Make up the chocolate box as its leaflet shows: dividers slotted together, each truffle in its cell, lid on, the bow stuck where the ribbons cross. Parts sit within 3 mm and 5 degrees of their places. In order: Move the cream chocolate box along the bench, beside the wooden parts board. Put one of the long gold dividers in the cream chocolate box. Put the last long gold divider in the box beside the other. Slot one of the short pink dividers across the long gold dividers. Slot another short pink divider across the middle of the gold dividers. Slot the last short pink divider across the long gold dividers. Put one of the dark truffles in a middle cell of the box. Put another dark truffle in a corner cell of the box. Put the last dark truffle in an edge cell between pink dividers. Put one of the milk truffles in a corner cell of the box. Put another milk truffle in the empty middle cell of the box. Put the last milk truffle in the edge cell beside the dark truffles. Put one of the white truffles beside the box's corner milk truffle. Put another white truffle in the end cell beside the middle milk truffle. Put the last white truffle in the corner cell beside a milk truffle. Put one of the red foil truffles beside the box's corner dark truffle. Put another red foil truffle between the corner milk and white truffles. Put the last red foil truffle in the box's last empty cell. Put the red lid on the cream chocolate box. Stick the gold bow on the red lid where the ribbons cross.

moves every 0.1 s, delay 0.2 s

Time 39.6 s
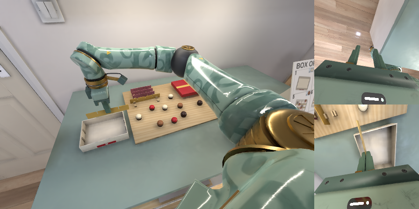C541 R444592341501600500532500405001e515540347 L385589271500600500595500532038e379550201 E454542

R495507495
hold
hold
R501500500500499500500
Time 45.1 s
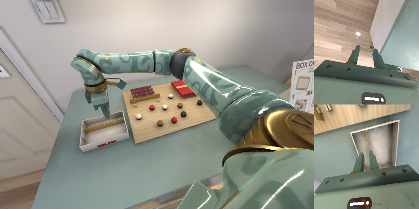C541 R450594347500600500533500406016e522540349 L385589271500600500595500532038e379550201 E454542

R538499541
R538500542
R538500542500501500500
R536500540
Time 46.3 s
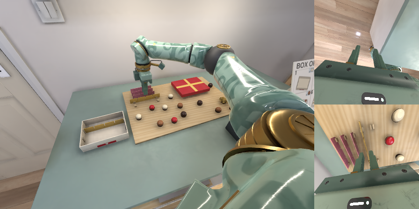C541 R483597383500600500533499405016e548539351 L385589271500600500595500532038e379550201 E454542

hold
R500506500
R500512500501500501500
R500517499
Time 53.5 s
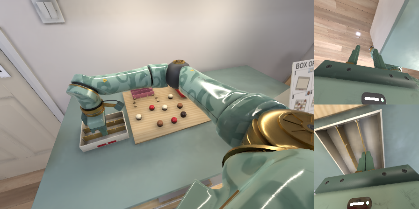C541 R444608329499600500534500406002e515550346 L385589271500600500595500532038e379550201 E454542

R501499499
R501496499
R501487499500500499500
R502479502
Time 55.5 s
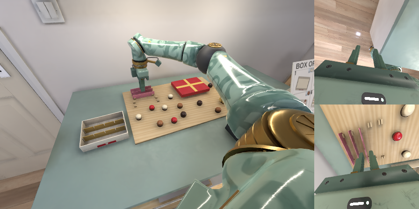C541 R480596390500600500533500406016e541539351 L385589271500600500595500532038e379550201 E454542

hold
hold
hold
R500505500500501501500
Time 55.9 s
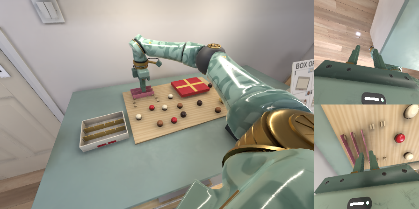C541 R480597390501600500533500406016e541539351 L385589271500600500595500532038e379550201 E454542

R500510500
R500514500
R500515499
R500512499
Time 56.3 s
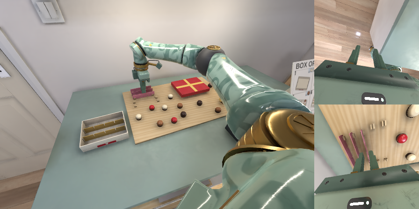C541 R480601390500600500532500405016e541541351 L385589271500600500595500532038e379550201 E454542

R500507500
R500503500
hold
hold
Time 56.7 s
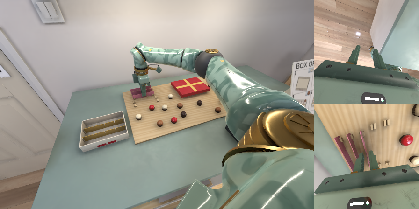C541 R480605390500600500532500405016e541543351 L385589271500600500595500532038e379550201 E454542

hold
R501499500500500500484
hold
hold
hold
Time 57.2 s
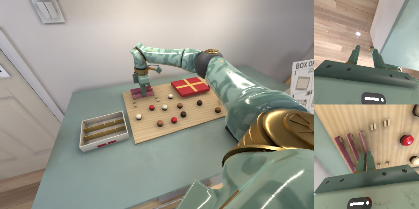C541 R480605390500600500532500405001e541543351 L385589271500600500595500532038e379550201 E454542

R500494500
R500485499
R498477496500494500500
R496474489500485500500
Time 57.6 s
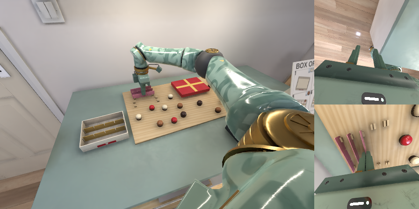C541 R480602390500600500532500405000e541542351 L385589271500600500595500532038e379550201 E454542

R491477479501477500500
R486484469501473500500
R482490462500470500500
R481495460500469500500
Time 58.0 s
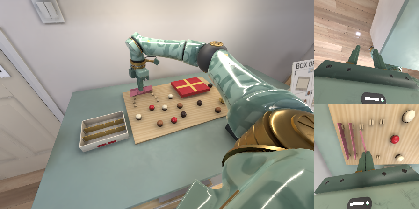C541 R475593382500600501560501420000e542537351 L385589271500600500595500532038e379550201 E454542

R481498459500468500500
R481499459500469499500
R481500459499469499500
R481500459499469500500
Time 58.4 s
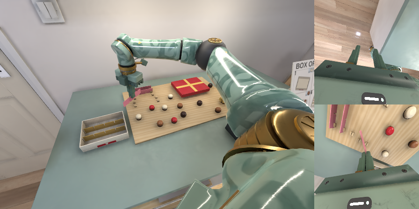C541 R467591364500600501590501457000e538535351 L385589271500600500595500532038e379550201 E454542

R481501460500469500500
R481502460500469500500
R483505463500472500500
R486509469500476500500e482506497
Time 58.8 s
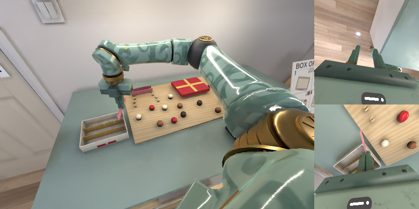C541 R458592347500600500600500504000e530533350 L385589271500600500595500532038e379550201 E454542

R490511479500482500500
R495511489500489500500
R499508497500495500500
R500503499499498501500
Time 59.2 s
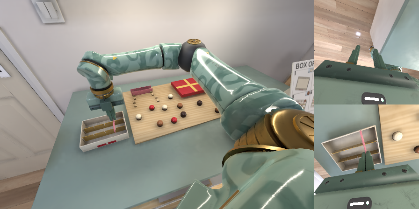C541 R453597337500600501595499532000e524536349 L385589271500600500595500532038e379550201 E454542

hold
R501499500
hold
hold
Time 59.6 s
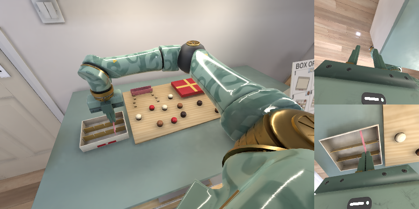C541 R453598337500600500594500534000e524536349 L385589271500600500595500532038e379550201 E454542

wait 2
R501500500500500499500
R501501500500500498500
hold
R500501499
R501501499500499500500
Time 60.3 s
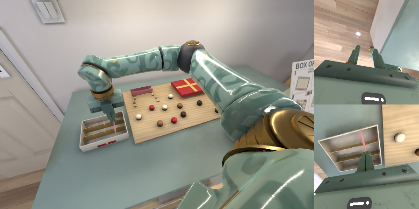C541 R453598337501600500594499534000e524536349 L385589271500600500595500532038e379550201 E454542

hold
R500500500
R500502500
R501503499
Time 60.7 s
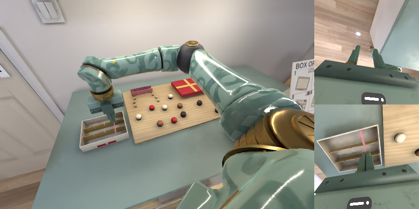C541 R453599337502600499594499535000e523537349 L385589271500600500595500532038e379550201 E454542

R501504499
R500504500
R500504500
R501505500
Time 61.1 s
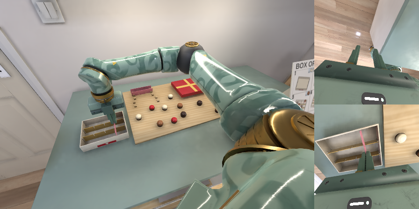C541 R453600337501600499594499535000e523538349 L385589271500600500595500532038e379550201 E454542

R501505499
R501505499
R500505500
R500505500
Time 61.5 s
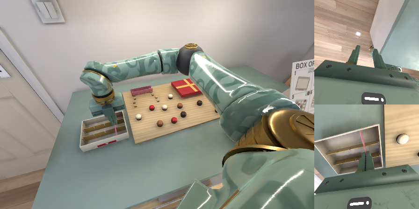C541 R453603337502600499594499535000e523539349 L385589271500600500595500532038e379550201 E454542

R500505500
R501505499
R501504499
R501504500
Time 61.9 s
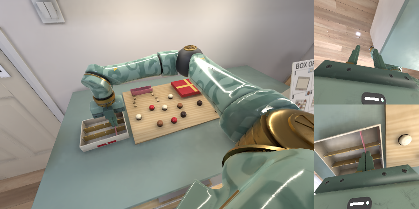C541 R453605337502600500594499535000e523540349 L385589271500600500595500532038e379550201 E454542

R500503500
R500503500
R500504500
hold
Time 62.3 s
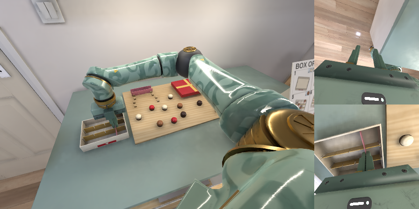C541 R453606337502600499594499535000e523541349 L385589271500600500595500532038e379550201 E454542

R500500500500500500500
hold
hold
hold
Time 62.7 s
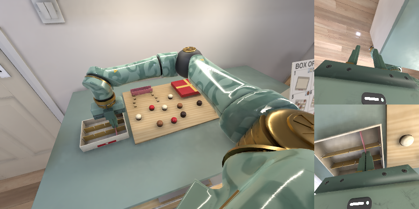C541 R453606337502600498594499535000e523541349 L385589271500600500595500532038e379550201 E454542

hold
hold
R501494500501500500500
R501487499
R501482499
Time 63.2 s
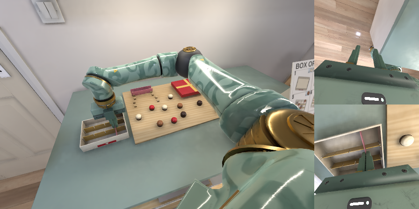C541 R453606337502600499594499535000e523540349 L385589271500600500595500532038e379550201 E454542

R500480499
R500484499
R500489499
R501494500
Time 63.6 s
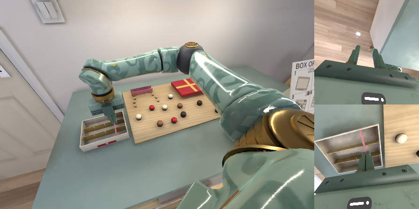C541 R453599337502600500594499535000e523536349 L385589271500600500595500532038e379550201 E454542

hold
hold
R500500499
hold
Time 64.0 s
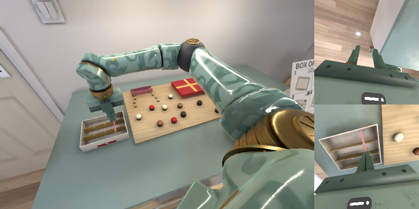C541 R453597337502600499594498535000e524535349 L385589271500600500595500532038e379550201 E454542

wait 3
R500500500500500501500
R500502500
R500503500
R500503500
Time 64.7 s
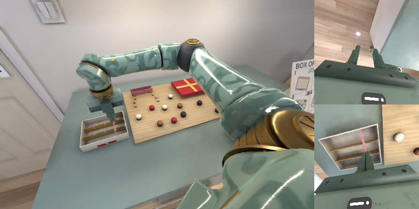C541 R453597337501600499594499535000e524536349 L385589271500600500595500532038e379550201 E454542

R500503500
R500503500
R501503499
R501503499
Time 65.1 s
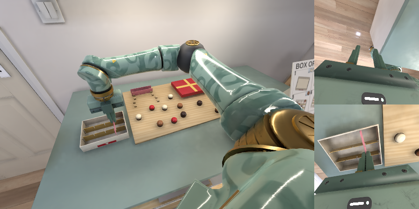C541 R453599337501600499594499535000e524536349 L385589271500600500595500532038e379550201 E454542

R501504500
R500504500
R500504500
R500505499
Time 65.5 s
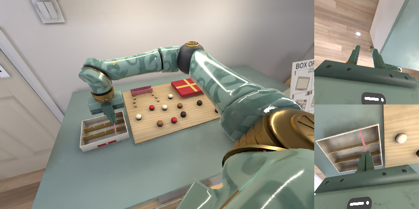C541 R453600337501600499594499535000e524537349 L385589271500600500595500532038e379550201 E454542

R501505499
R501505500
R500505500
R500505500
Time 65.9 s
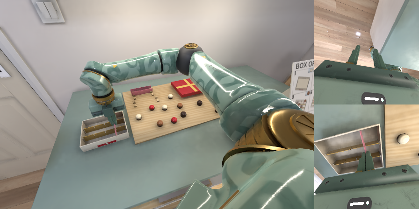C541 R453603337501600499594499535000e524539349 L385589271500600500595500532038e379550201 E454542

R500505500
R501505500
R501504499
R500503499
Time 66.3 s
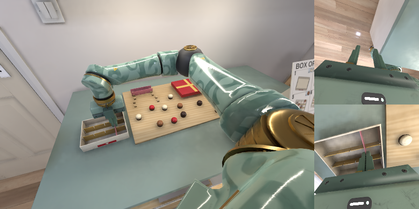C541 R453605337501600499594499535000e523540349 L385589271500600500595500532038e379550201 E454542

R500503499
R500504500
hold
R500500500500500500500
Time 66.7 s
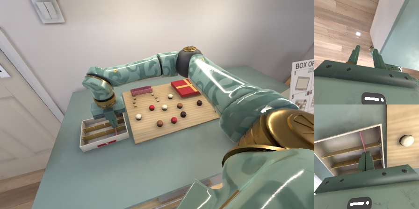C541 R453606337501600499594499535000e523541349 L385589271500600500595500532038e379550201 E454542

hold
hold
hold
hold
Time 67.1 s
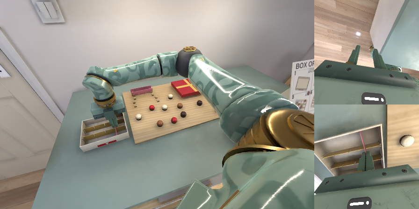C541 R453606337501600499594499535000e523541349 L385589271500600500595500532038e379550201 E454542

hold
R501494499
R501488499
R500482499501500501500
R500480499
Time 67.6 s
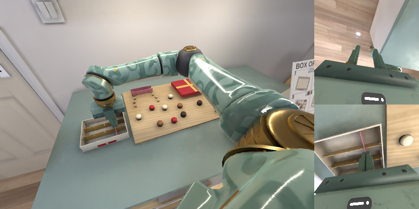C541 R453604337501600499594499535000e523539349 L385589271500600500595500532038e379550201 E454542

R501484499
R501489500
hold
R500498500
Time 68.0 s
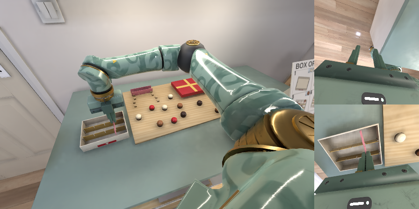C541 R453597337500600500594500535000e524536349 L385589271500600500595500532038e379550201 E454542

hold
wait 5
R501501500499500499500
hold
R501502500
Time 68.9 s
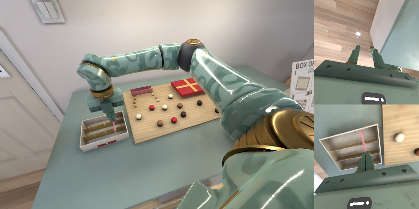C541 R453597337501600499594500535000e524535349 L385589271500600500595500532038e379550201 E454542

R501502499
R501503499
R500503500
R500503500
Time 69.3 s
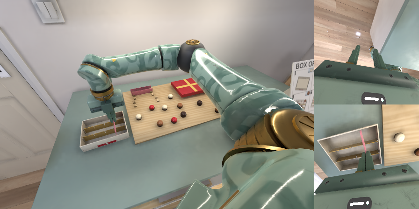C541 R453598337501600499594499535000e524536349 L385589271500600500595500532038e379550201 E454542

R501503499
R501504499
R500504500
R500504500
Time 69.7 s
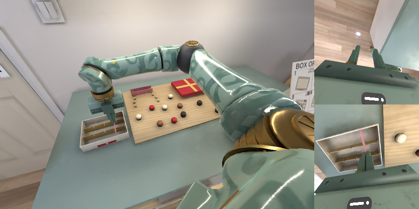C541 R453600337501600499594499535000e524537349 L385589271500600500595500532038e379550201 E454542

R500505500
R501505499
R501505499
R501505500
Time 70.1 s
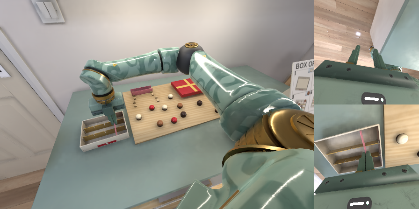C541 R453602337502600499594499535000e523538349 L385589271500600500595500532038e379550201 E454542

R500505500
R500505499
R500504499
R500504500
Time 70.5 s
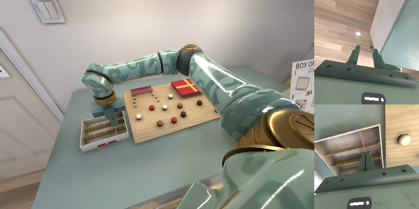C541 R453605337502600499594499535000e523540349 L385589271500600500595500532038e379550201 E454542

R501504500
R501503500
R501503500
R501504500
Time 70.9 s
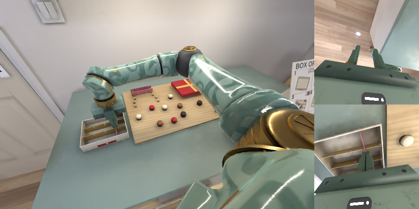C541 R453606337501600499594499535000e523540349 L385589271500600500595500532038e379550201 E454542

hold
R500500500
hold
hold
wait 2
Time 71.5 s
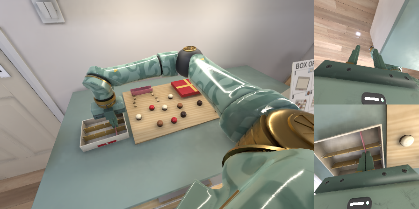C541 R453606337501600499594499535000e523540349 L385589271500600500595500532038e379550201 E454542

hold
R501494499
R501488499
R501482499
R501480499
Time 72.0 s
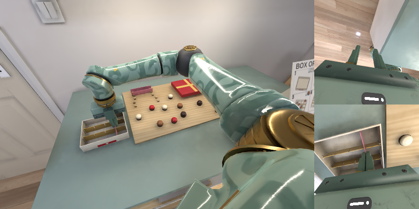C541 R453604337501600499594499535000e523539349 L385589271500600500595500532038e379550201 E454542

R500484500
R500489500
R501494499
hold
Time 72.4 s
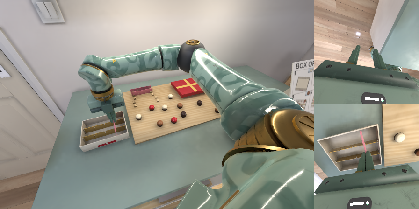C541 R453597337501600499594499535000e524535349 L385589271500600500595500532038e379550201 E454542

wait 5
R500500500
R499501500
R499502500501500500500
R500502500
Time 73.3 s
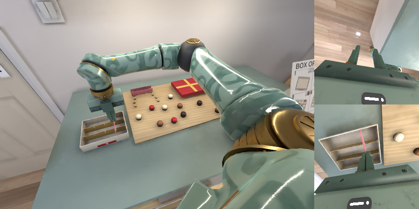C541 R453597337501600499594499535000e524535349 L385589271500600500595500532038e379550201 E454542

R501502500
R501503500
R501503500
R500503500
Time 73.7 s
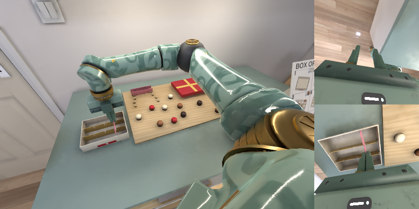C541 R453598337502600499594499535000e523536349 L385589271500600500595500532038e379550201 E454542

R500503500
R501504499
R501504499
R500504500
